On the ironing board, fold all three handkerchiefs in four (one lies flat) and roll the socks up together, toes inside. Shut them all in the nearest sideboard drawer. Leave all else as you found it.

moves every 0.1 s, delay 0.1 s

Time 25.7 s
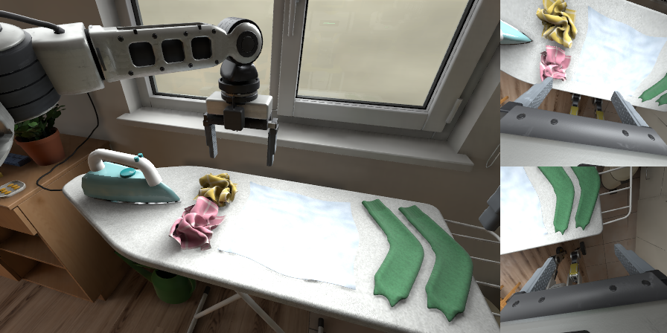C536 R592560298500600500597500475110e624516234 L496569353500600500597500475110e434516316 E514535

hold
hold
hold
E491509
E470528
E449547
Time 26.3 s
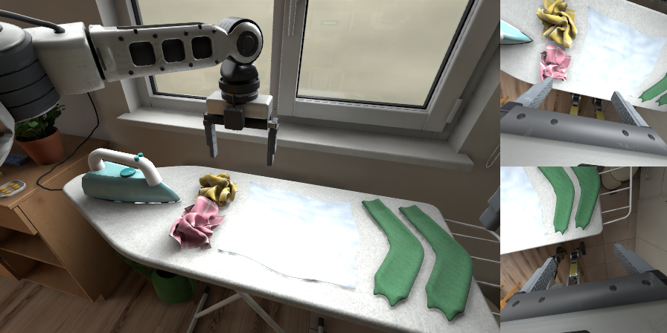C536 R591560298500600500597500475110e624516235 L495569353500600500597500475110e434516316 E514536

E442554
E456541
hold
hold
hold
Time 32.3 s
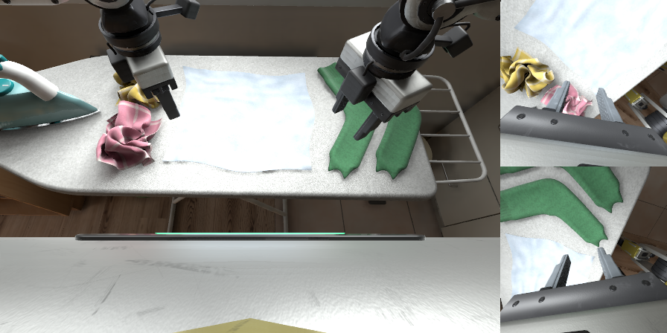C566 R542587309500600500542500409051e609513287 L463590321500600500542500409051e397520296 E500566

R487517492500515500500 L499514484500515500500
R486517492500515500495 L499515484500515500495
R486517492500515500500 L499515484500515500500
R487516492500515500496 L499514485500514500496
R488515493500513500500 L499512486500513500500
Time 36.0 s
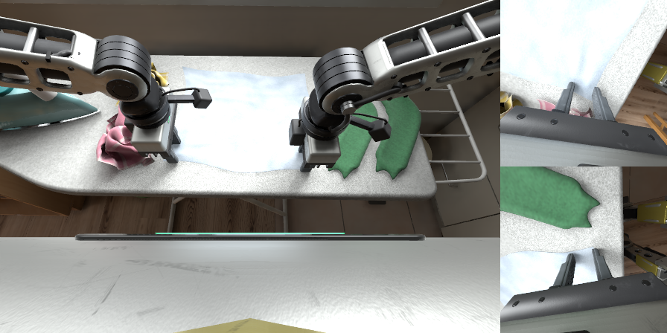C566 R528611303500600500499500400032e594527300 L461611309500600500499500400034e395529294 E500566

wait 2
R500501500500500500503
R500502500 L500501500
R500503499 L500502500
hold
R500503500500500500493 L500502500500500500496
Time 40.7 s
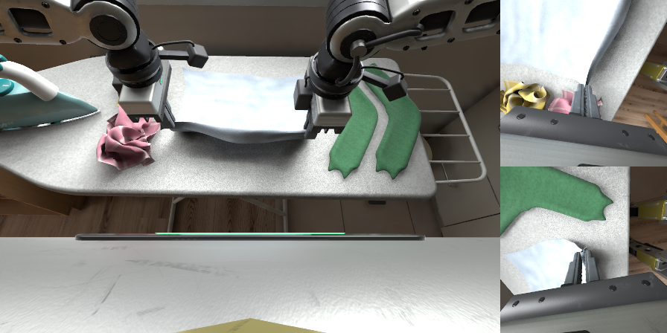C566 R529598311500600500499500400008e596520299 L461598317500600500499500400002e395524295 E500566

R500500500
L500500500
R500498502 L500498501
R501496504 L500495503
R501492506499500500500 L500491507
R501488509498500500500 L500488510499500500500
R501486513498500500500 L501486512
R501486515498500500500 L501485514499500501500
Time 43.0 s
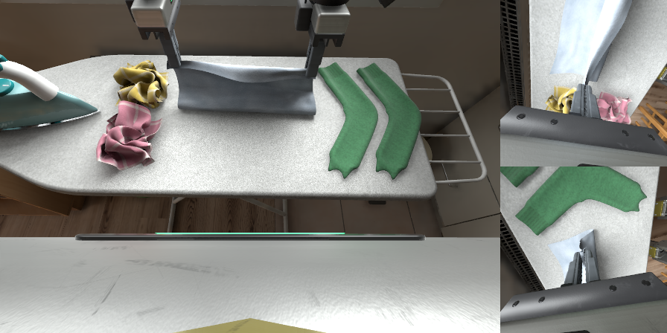C566 R531590342500598482499482402008e584520306 L463589348499599489499489401002e412522306 E500566

R501509516497500500500 L500510516498500500500
R501511515497500499500 L501512516498500500500
R501513514497500499500 L501513515
R501515514496500500500 L501515514499500500500
R501515513496500500500 L501516514498500500500
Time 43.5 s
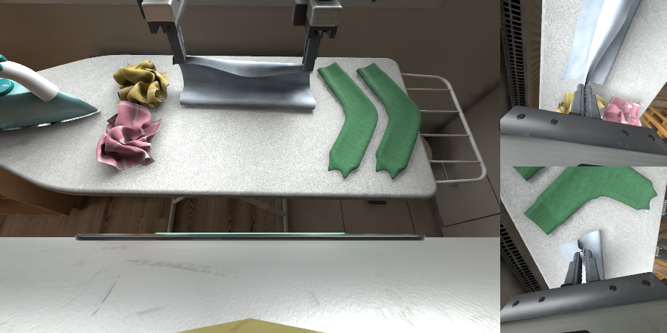C566 R531595350500597475499475403008e575525309 L463595357500599486499486401002e420526309 E500566

R501515512497500500500 L500516512
R501513510498500500500 L500514510499500500500
R500509506 L500510507
R500506504499500500500 L500506504
L500503502500500501500
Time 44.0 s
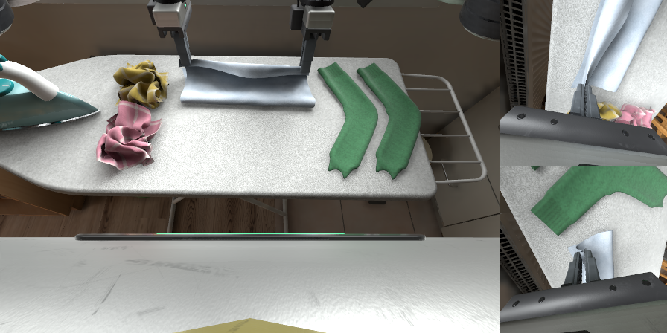C566 R532602356499595470499470405008e564532311 L464602363500599483499483401002e429532311 E500566

hold
hold
hold
hold
R500498499501500499500 L500498499
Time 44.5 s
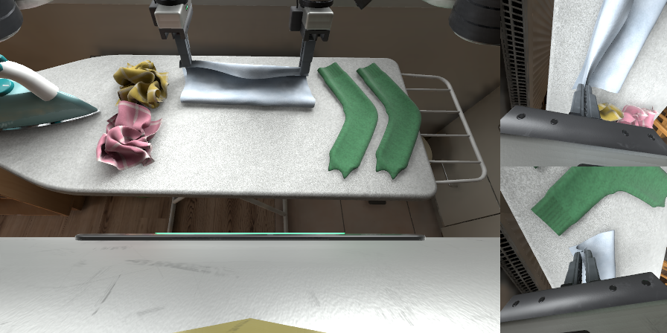C566 R532603357499595469499469405008e563533311 L464603363499599483499483401002e430532311 E500566

R500497497 L500496497e495493499
R500494494502500500500 L499493493501500500500
R500491491502500500500 L499491491
R500488489503500500500 L500489488501500499500
R500488487504500500500 L500488486501500499500
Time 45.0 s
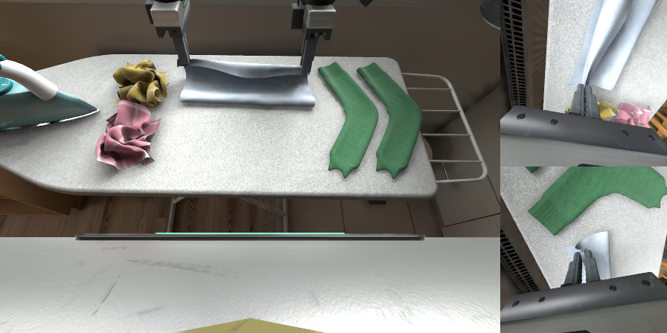C566 R531599354500596472499472404008e568529310 L464599360499599484499484401002e426529311 E500566

R500489485504500500500 L500488486502500500500
R500490485503500500500 L500489486
R500490485503500500500 L499491485501500500500
R499491485503500500500 L499492485501500500500
R500492485504500500500e514488495 L500493484502500500500
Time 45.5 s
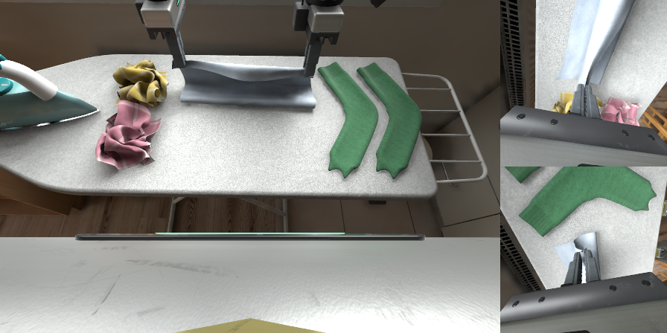C566 R531594346500598479499479402008e580523307 L463594352500599488499488401002e416524308 E500566

R500494485503500500500 L500494484
R500495483502500500500 L499494483501500500500
R500496480501500500500 L499495481
R500495479501500500500 L499496479
R500495478501500500500 L499496478500500500500
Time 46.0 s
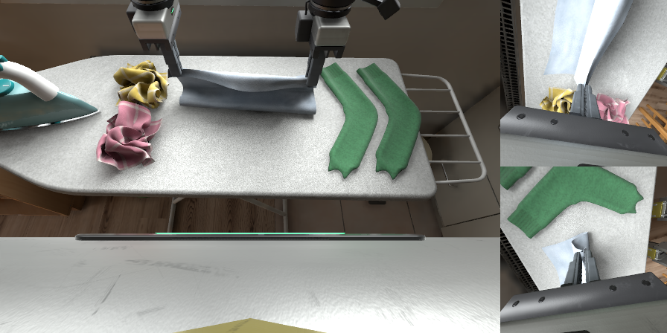C566 R531591336501599484499484401008e587519304 L463591343500600490499490400002e409522304 E500566

R500497479501500500500 L499496479
R501498481 L499497482e491494494
R501498486501500500500 L499498486500500500500
R500499491 L499499491
R500502498497500500500 L499503498497500500500
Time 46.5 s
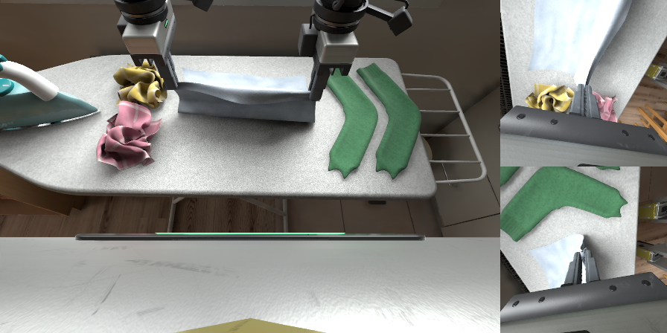C566 R531589327500599487499487401008e592517301 L463589333500600491499491400002e403520301 E500566

R501505504494500500500 L500506505494500500500
R501510511492500500500 L501510511492500500500
R500513515492500500500 L500513514493500500500
R500514516492500500500 L500514516493500500500
R501514516493500500500 L500514516493500500500
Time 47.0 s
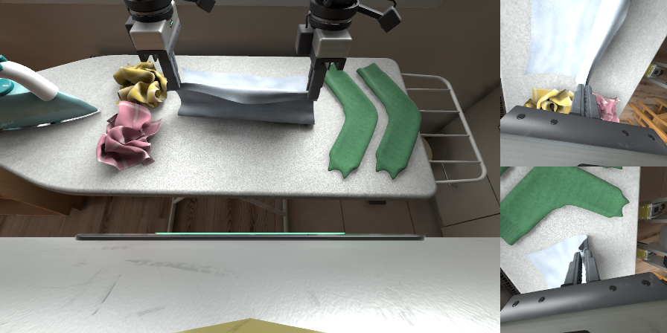C566 R531594331500597475499475403008e588521304 L463594338500598480499480402002e408523303 E500566

R501513515493499500500 L501513515493500501500
R501512515493499500500 L500512514493500501500
R501511515492500500500 L500511514493500500500
R501511514492500499500 L500510514493500500500
R500510512493500499500 L500510513494500501500
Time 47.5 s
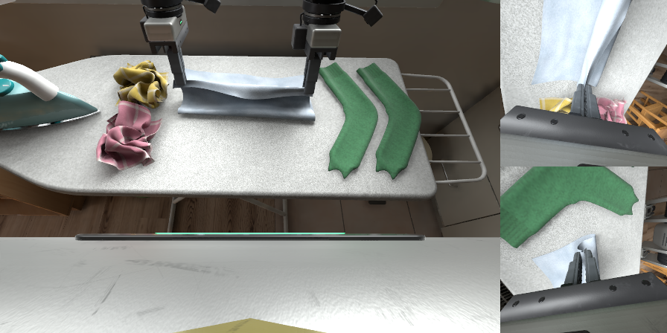C566 R532600339500593463499463407008e578528308 L463600345500595468499468405002e419530308 E500566

R500508510495500500500 L500509511495500500500
R501506508496500500500 L500506508496500500500
R501504505 L500503505
hold
R500500500500500500500
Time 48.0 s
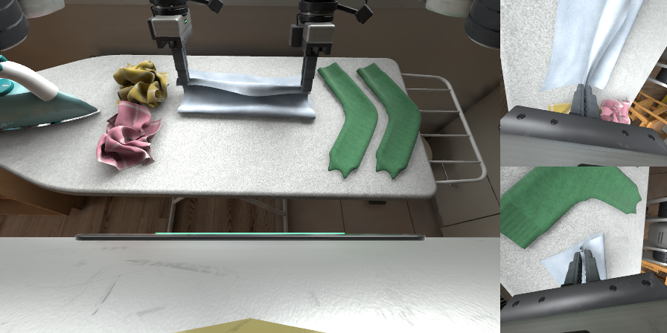C566 R532604344500589454499454411008e567534310 L464604350500591459499459409002e431534311 E500566

hold
hold
hold
R501501501 L499501501
R501502503 L499502503
R501503506 L500504505
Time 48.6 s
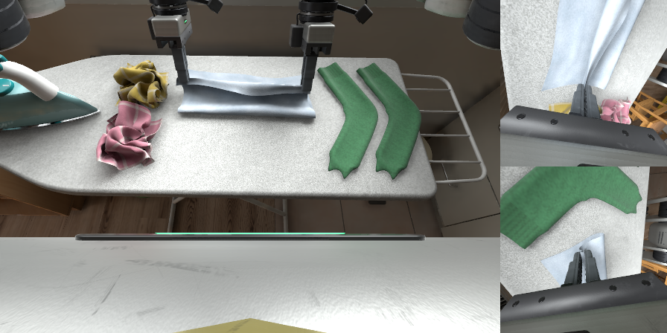C566 R532604344500589454499454411008e567534310 L463604351500591460499460409002e431535311 E500566

R501504507 L500505506501501500500
R501505508 L500505507
R501505509 L500505507501500501500
R501505509501500500500 L500505507501500501500
R501505508 L500505507502500500500
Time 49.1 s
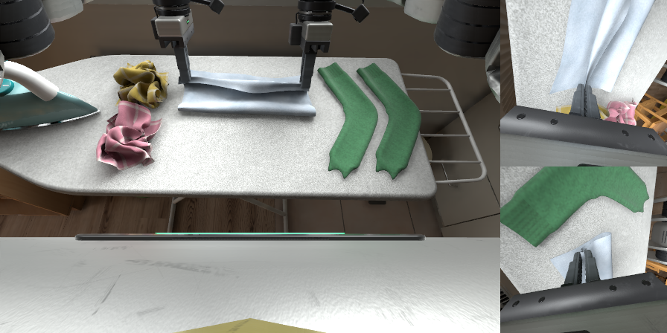C566 R532606348499589454499454411008e561536310 L464606354500592461499461408002e436536311 E500566

R501504506 L499504506
R500502504 L499503504
R501501502
hold
hold
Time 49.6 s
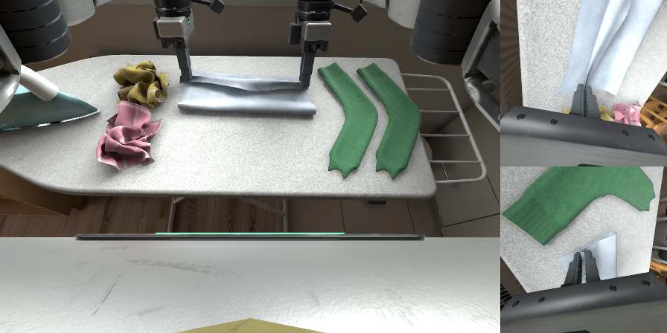C566 R532608350499589454499454411008e555539310 L464608356500593462499462407002e440538311 E500566

hold
R500500500 L499500500500500501510
L500500500500500501504
R499500500500500500503
L501499500500501500508
hold
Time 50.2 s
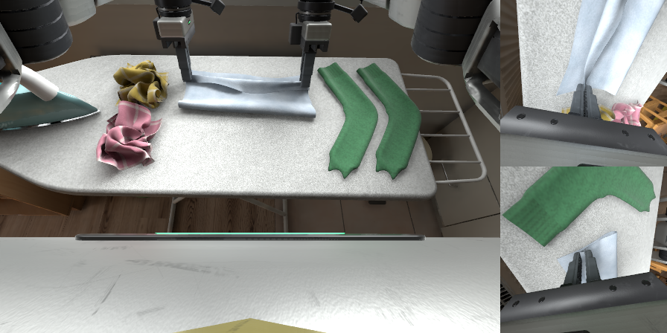C566 R532608350500589454499454411011e555539310 L464608356499593462499462407003e440538311 E500566

hold
R500499500500500500511 L500500500500500500511
R500499501 L500500501
R500499501500500500511 L500499501500500500511
R499499501 L500498501
